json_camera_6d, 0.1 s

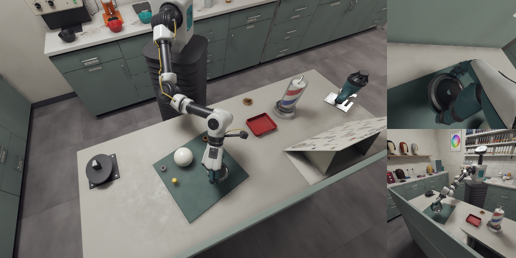R 103 176 776, 17 60 79, -31 79 -53, 84, tips 15 -3 125, 24 96 126, 6 96 125, -10 42 57, -22 42 51. Base. Camera 841, -4 -57 -82
{"arm": {"position": [0.103, 0.176, 0.776], "rotation": [0.936, 0.156, -0.317, -0.311, 0.787, -0.532], "gripper": 0.084, "thumb": [0.015, -0.003, 0.125], "index": [0.024, 0.096, 0.126], "middle": [0.006, 0.096, 0.125], "ring": [-0.010, 0.042, 0.057], "little": [-0.022, 0.042, 0.051]}, "base": [0.000, 0.000, 0.000]}

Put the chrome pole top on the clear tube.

{"arm": {"position": [0.153, 0.126, 0.764], "rotation": [0.967, 0.063, -0.248, -0.193, 0.815, -0.547], "gripper": 0.070, "thumb": [0.015, 0.014, 0.127], "index": [0.023, 0.087, 0.127], "middle": [0.006, 0.088, 0.125], "ring": [-0.011, 0.043, 0.056], "little": [-0.021, 0.041, 0.052]}, "base": [0.000, 0.000, 0.000]}
